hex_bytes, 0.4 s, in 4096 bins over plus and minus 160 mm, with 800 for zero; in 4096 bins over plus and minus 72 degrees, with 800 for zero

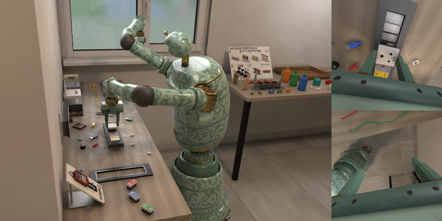R -160 494 2078, 0 100 0, -29 0 96, 110. L -243 721 1442, -1 100 0, 96 1 29, 44. Base. Camera 789, 2 40 92, 100 -5 0

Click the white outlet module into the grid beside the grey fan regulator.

8008008008008008000007FE802817800800800ACA800800800
